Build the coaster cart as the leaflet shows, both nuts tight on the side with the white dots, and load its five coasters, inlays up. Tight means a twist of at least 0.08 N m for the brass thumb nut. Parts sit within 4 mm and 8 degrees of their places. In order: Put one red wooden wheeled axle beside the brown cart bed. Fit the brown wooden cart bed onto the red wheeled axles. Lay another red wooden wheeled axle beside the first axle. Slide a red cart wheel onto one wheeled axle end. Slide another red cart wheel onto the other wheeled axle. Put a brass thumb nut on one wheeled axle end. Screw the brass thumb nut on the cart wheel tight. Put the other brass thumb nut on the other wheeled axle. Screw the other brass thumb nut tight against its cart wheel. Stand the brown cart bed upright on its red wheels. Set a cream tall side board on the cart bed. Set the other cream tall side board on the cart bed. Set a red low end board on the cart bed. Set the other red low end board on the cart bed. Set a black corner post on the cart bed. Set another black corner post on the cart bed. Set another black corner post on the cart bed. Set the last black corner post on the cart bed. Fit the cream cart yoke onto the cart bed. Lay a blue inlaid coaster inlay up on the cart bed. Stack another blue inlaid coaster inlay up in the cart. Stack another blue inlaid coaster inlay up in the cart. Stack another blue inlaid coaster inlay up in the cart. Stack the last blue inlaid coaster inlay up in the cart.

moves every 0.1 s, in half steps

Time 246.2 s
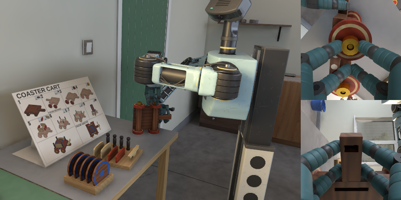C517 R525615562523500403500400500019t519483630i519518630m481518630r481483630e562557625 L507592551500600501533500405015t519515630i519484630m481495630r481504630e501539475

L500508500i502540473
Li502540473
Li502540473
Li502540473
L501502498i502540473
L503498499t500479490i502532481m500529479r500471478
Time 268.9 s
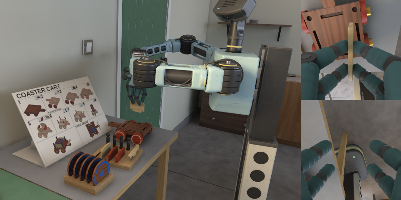C517 R482595605499600501554500584047t519468631i519532631m481531631r481469631e555524623 L490593543500600499544501590000t518507630i519492630m481492630r481507630e501541467

L515588524502462501500
L509576511502474501500
L506550502
hold
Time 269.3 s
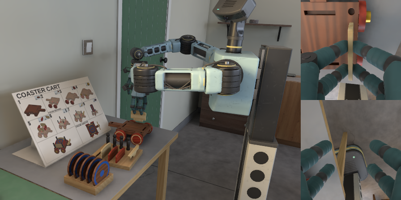C517 R482594605499600501554500584047t519468631i519532631m481531631r481469631e555524623 L491605546500600499530501595000t518507630i519492630m481492630r481507630e501547470

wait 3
R501498498
hold
L501500496
hold
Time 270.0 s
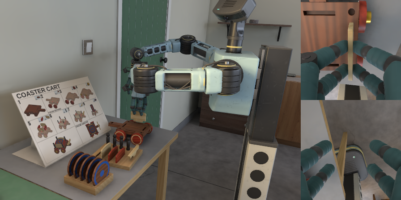C517 R482594605499600501554500584047t519468631i519532631m481531631r481469631e555524623 L491605546500600500531500595000t518507630i519492630m481492630r481507630e501547470

hold
hold
L503506499498500499500t500476485i500539468
L504512501
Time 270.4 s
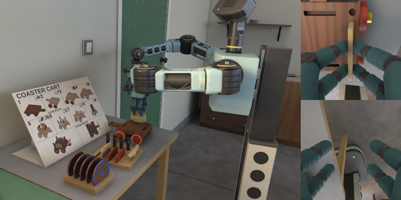C517 R482594605499600501554500584047t519468631i519532631m481531631r481469631e555524623 L491606545500600499531501595000t518507630i519492630m481492630r481507630e501547470

L504514501497500501500
L503512499
L501508498
hold
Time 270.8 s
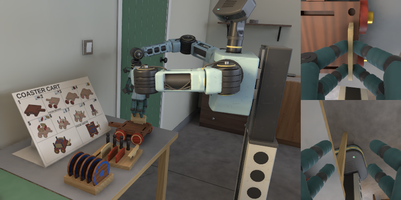C517 R482594605499600501554500584047t519468631i519532631m481531631r481469631e555524623 L491608546500600498531502595000t518507630i519492630m481492630r481507630e502548471

hold
hold
L501504498
L501508498t500481489i500531478m500531478r500470479
Lt500493497i500512494m500512494r500489494
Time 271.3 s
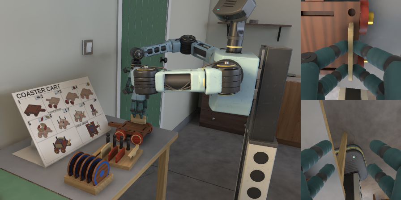C517 R482594605499600501554500584047t519468631i519532631m481531631r481469631e555524623 L491609546500600498531502595000t518507630i519492630m481492630r481508630e502549471

Lt500501500i500499500m500499500r500501500
Lt500503500i500497500m500497500r500503500
Lt500504500i500496500m500496500r500504500
hold
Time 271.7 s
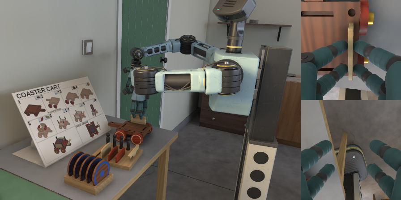C517 R482594605499600501554500584047t519468631i519532631m481531631r481469631e555524623 L491609546500600498531502595006t518510630i519489631m481489631r481511631e502549471

Lm500498500r500503500
Lt500502500i500498500m500498500
Lt500502501m500498500r500502500
Lt500502501
Li500499500
Lt500501500
hold
Lr500501500
L504496498
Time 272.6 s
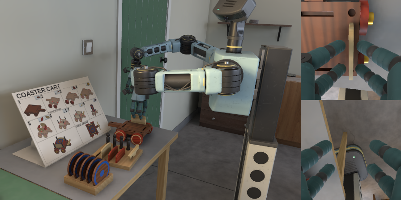C517 R482594605499600501554500584047t519468631i519532631m481531631r481469631e555524623 L491609546500600498531502595013t518515631i519485631m481486631r481515631e502549471

L504476498
L501454496500498500500
L493446481500490500500
L487456465500482500500
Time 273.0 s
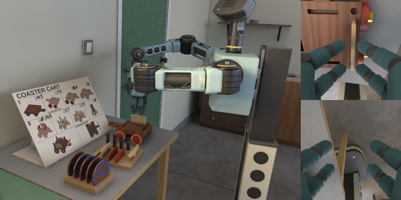C517 R482594605499600501554500584047t519468631i519532631m481531631r481469631e555524623 L491603544500600498528502596013t518515631i519485631m481486631r481515631e501546470

L481472446500470500500
L476486438501462498500
L473494432501456498500
L473500429500454500500
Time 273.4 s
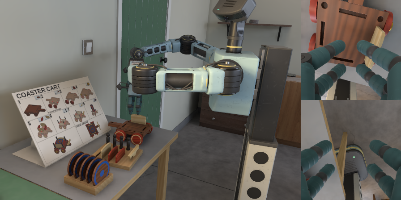C517 R482594605499600501554500584047t519468631i519532631m481531631r481469631e555524623 L486600534500600499505501600013t518515631i519485631m481486631r481515631e501545460

L473502429498452499500
L473502429498452499500
L471504428500452500500
L471504425500454500500
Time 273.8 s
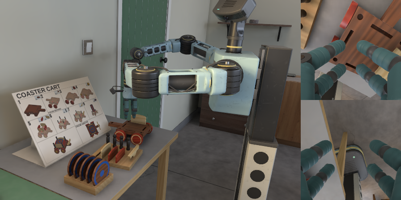C517 R482594605499600501554500584047t519468631i519532631m481531631r481469631e555524623 L482601523501600499480501598013t518515631i519485631m481486631r481515631e502545450

L471506425500454500500
L472506426500454500500
L471508428499452502500r500499500
L471508428499452502500
